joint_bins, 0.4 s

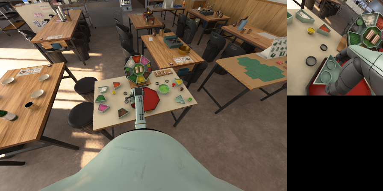R joints -6 15 93 7 -72 -10, 667 101 880, 0 0 -100, 96 28 0, 80, tips 19 10 149, 30 114 150, 8 104 150, -14 52 68. Torso joints 707. Base. Head 1 53. Camera 104 1 1679, 60 1 -80, 1 -100 0

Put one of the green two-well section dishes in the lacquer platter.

128 127 112 129 145 125 144 128 128 128 128 128 128 128 128 128 128 128 128 128 128 128 128 128 128
